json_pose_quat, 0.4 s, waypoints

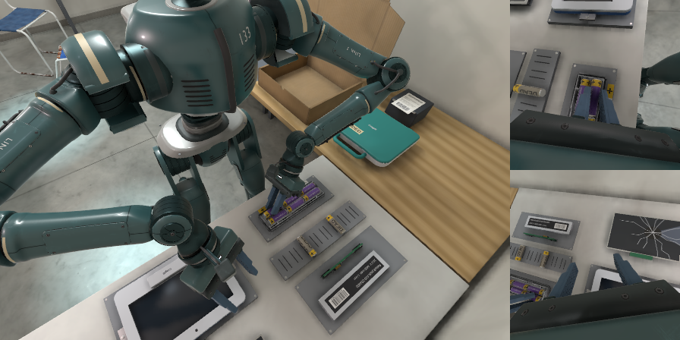R 455 -180 180, 52 23 -82, 42 -91 1, 66. L 295 31 37, 21 -55 -81, -97 0 -25, 17. Base. Camera 564 -229 722, -48 35 -80, 58 82 1
{"right": {"position": [0.455, -0.180, 0.180], "rotation": [0.061, -0.932, -0.205, -0.293], "gripper": 0.066}, "left": {"position": [0.295, 0.031, 0.037], "rotation": [0.116, 0.646, -0.698, 0.287], "gripper": 0.017}, "base": [0.000, 0.000, 0.000]}

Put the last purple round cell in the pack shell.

{"left": {"gripper": 0.032}}
